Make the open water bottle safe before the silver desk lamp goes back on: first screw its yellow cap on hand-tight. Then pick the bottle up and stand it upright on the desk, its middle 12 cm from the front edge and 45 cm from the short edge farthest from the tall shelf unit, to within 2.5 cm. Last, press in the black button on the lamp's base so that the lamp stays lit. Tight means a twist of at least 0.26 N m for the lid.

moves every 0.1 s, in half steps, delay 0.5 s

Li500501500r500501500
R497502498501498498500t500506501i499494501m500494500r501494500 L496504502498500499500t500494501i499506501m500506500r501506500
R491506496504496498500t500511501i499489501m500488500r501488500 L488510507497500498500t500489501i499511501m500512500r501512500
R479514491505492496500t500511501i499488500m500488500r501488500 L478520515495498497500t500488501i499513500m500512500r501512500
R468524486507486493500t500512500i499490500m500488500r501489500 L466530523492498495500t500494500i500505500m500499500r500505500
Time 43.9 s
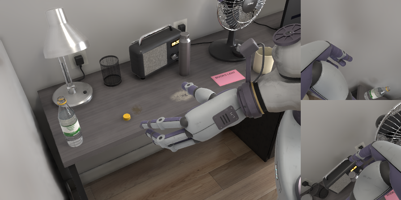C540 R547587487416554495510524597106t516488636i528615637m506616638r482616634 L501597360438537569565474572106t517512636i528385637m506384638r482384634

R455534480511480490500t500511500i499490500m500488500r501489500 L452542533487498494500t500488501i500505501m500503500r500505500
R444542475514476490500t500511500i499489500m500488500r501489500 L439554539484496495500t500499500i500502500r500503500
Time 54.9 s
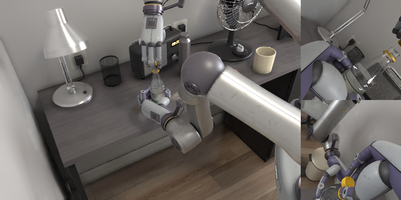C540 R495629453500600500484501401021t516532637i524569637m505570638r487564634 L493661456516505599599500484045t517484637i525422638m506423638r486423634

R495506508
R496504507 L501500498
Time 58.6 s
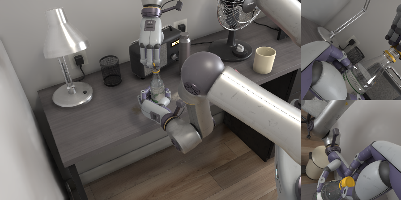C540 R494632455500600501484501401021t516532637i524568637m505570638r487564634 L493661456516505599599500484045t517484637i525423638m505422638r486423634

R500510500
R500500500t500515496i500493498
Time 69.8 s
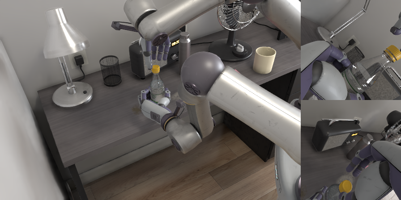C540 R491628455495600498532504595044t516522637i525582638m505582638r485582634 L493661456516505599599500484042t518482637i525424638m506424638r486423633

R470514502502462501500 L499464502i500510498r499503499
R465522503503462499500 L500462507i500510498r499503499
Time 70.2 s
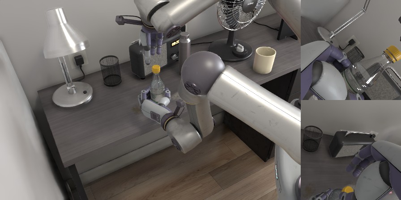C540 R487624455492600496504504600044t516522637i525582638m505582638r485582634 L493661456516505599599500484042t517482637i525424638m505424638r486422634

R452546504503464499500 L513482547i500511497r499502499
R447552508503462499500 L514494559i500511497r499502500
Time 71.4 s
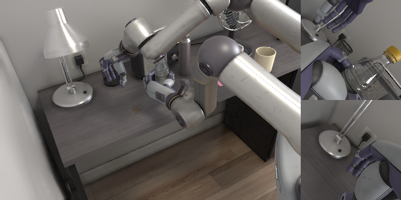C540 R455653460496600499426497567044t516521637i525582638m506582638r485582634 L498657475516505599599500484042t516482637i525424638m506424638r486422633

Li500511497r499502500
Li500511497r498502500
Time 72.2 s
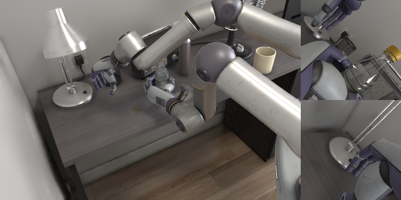C540 R444662463491600502416492554044t516521637i525582638m506582638r485582634 L498661475516505599599500484042t518482637i525424638m506424638r486423634

Lt500493499i500504499m500503499r499501500
Lt500501500i500499500m500499500r500499500
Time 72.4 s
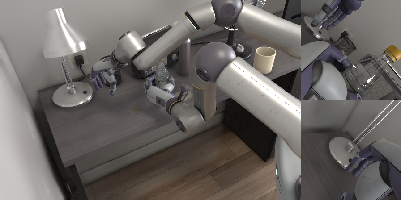C540 R444662463491600502416492554044t516521637i525582638m506582638r485582634 L498661475516505599599500484042t517482637i525424638m505424638r486423634

Li500499500m500499500r500498500
Lt500501500i500498500m500498500r500498500
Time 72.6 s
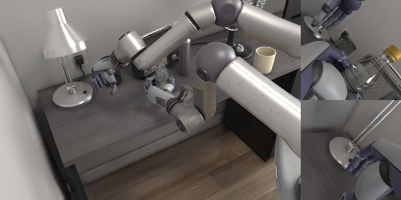C540 R444662463491600502416492554044t516521637i525582638m506582638r485582634 L498661475516505599599500484042t518482637i525424638m505424638r486423634

Lt500501500i500498500m500498500r500497500
Lt500503500i500495500m500495500r500495500
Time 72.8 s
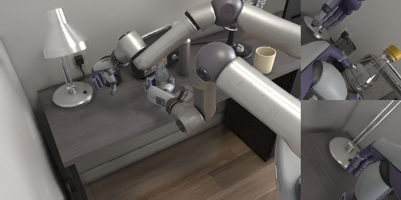C540 R444662463491600502416492554044t516521637i525582638m505582638r485582634 L498661475516505599599500484042t517482637i525424638m505424637r486423633

Lt499508500i501488500m500488500r499488500
Lm500489500
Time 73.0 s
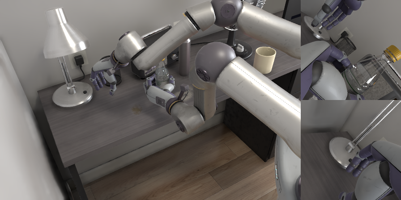C540 R444662463491600502416492554044t516521637i525582638m505582638r485582634 L498661475516505599599500484046t518484637i525423638m505423638r486422634

Lt499503500
Lt500498500
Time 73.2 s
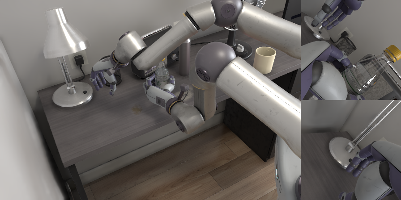C540 R444662463491600502416492554044t516521637i525582638m506582638r485582634 L498661475516505599599500484048t518486637i525421638m506421638r486421634

L499502494t500503500i501494500m500494500r499494500
L498502484t500506500i501491500m500491500r499491500
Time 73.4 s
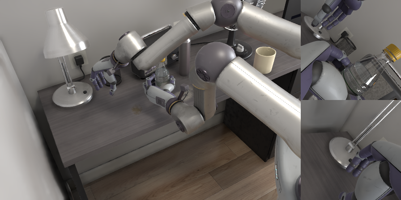C540 R444662463491600502416492554044t516521637i525582638m505582638r485582634 L498661475516505599599500484053t517488637i525418638m506418638r485417634

R498500499 L498500470t500505500m500493500
L497498457
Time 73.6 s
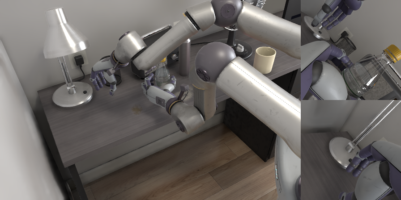C540 R444662463491600502416492554044t516521637i525582638m505582638r485582634 L498661475516505599599500484067t517493637i526410638m505410638r485409634

L498498441500496500500
L506498430500494500500
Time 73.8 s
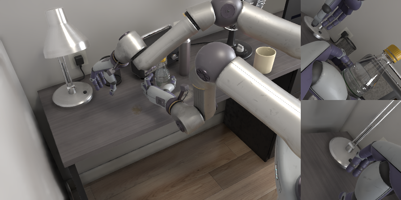C540 R444662463491600502416492554044t516521637i525582638m506582638r485582634 L498661475516505599599500484067t517491637i526409638m505408638r485408634

L516496424500490500500
L526498424500486500500
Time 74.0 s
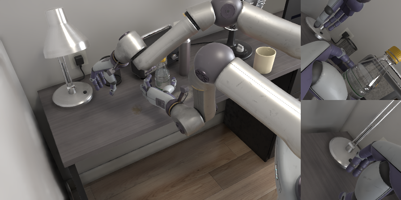C540 R444662463491600502416492554044t516521637i525582638m506582638r485582634 L498662473516505599599500484078t517496637i527402638m505402638r484402634

L534496419500482500500
L538498420500480500500
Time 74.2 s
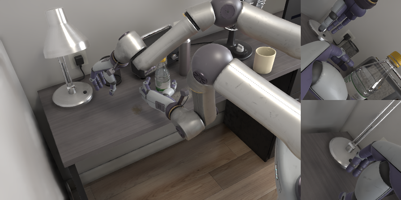C540 R444662463491600502416492554044t516521637i525582638m505582638r485582634 L497661467515506599599500485080t517497637i527401638m506401638r484400634

L536498430502482501500
L531498439502484501500
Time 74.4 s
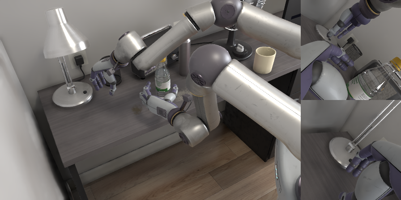C540 R444662463491600502416492554044t516521637i525582638m506582638r485582634 L498661459512506599599500488080t517497637i527400638m506401638r484400634

L522500455500488500500
L515500474500492500500
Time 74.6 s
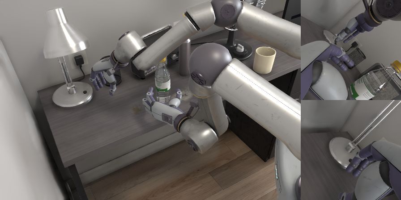C540 R444662463491600502416492554044t516521637i525582638m505582638r485582634 L501661450505506600600500495080t517497637i527400638m506401638r484400634

L508500488
hold
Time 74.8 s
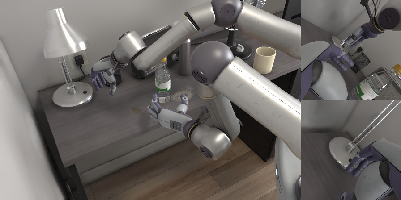C540 R444662463491600502416492554044t516521637i525582638m505582638r485582634 L505661442498506600600500502080t517497637i527400638m506401638r484400634

L501500498
L500500500
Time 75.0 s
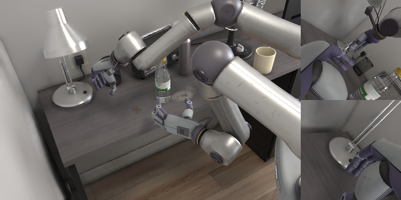C540 R444662463491600502416492554044t516521637i525582638m505582638r485582634 L507660435492506599600500508080t517497637i527400638m505401638r484400634

hold
Rt510505501i501509501m500503501
